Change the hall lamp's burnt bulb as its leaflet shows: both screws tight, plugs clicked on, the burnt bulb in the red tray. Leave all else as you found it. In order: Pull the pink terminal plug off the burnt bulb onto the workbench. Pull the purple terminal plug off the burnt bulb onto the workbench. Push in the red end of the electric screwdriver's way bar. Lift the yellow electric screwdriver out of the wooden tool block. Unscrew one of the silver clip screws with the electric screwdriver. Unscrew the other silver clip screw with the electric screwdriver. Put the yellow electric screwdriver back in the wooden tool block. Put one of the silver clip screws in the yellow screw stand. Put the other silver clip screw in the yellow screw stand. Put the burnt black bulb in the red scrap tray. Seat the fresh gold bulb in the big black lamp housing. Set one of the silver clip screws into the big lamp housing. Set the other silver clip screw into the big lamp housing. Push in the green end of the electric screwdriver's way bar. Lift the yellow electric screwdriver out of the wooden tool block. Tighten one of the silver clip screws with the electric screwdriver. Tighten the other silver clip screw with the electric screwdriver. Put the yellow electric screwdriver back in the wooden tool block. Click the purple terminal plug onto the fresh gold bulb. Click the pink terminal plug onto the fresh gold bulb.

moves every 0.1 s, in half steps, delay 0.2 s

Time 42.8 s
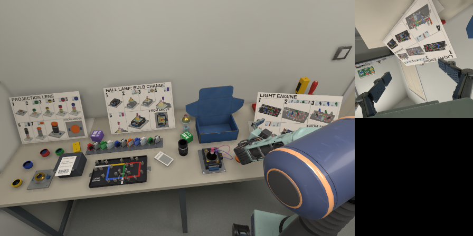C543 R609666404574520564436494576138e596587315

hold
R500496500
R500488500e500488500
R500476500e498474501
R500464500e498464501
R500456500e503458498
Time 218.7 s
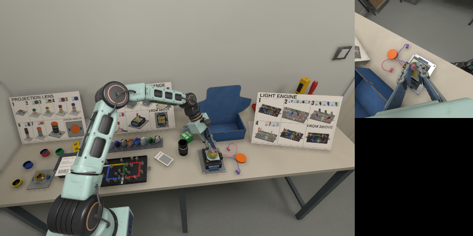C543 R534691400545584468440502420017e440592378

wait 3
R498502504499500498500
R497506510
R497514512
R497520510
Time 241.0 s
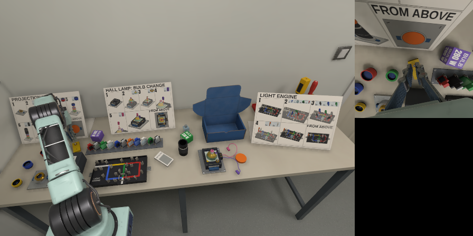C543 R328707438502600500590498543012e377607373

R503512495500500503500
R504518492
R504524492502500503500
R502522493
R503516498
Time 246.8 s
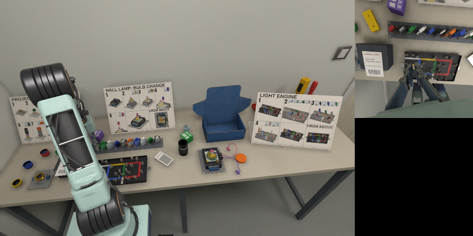C543 R386684399502600499591499541008e422558344

B500470501
B500468501
B499467500
B499465500
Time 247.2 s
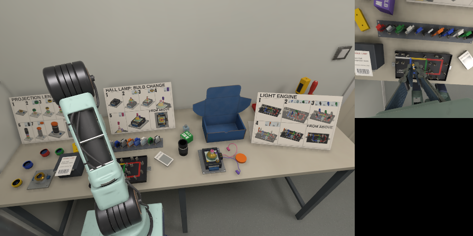C543 R398684400502600499591499541008e435558345

B500464500
B500464501
B500463501
B500462500
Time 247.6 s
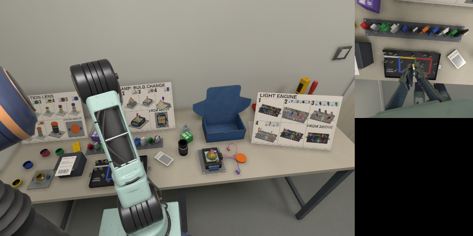C543 R413684401502600499591499542008e450558346

B500461500
B500461501
B500460501
B500460500
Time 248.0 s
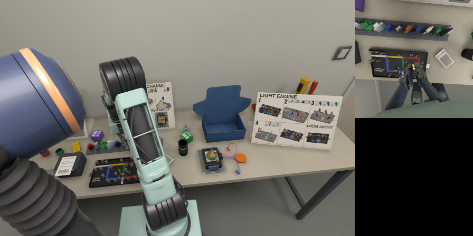C543 R430684402502600499591499542008e466558347

B500460500
B500460501
B500460501
B500461500
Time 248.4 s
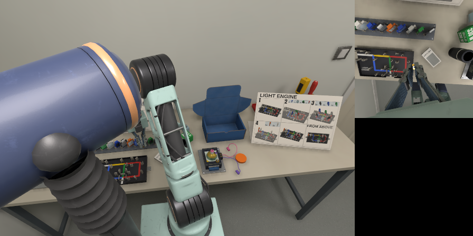C543 R447684404502600499591499542008e484558349

B500460500
B499460501
B499462501
B500463500
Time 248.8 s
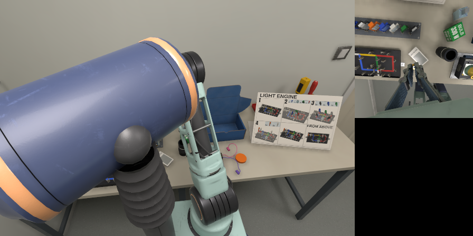C543 R465684405502600499591499542008e502558350

B500463500
B500464501
B500464501
B500466500
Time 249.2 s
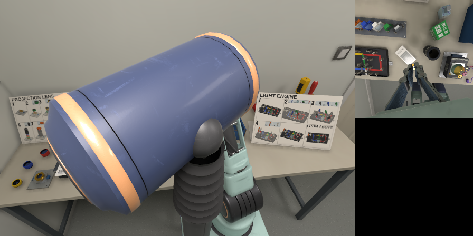C543 R481684407502600499591499542008e518558352

B500467500
B500468501
B500470501
B500472500
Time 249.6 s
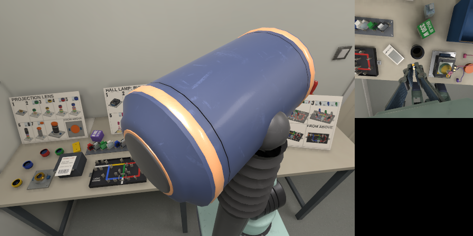C543 R496684408502600499591499542008e533558353

B500473500
B500474500
B500476500
B500478500
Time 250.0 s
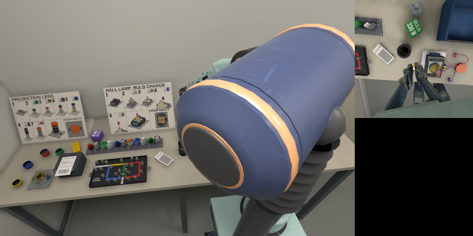C543 R509684409502600499591499542008e546558354

B500480501
B500482501
B500483500
B500486500
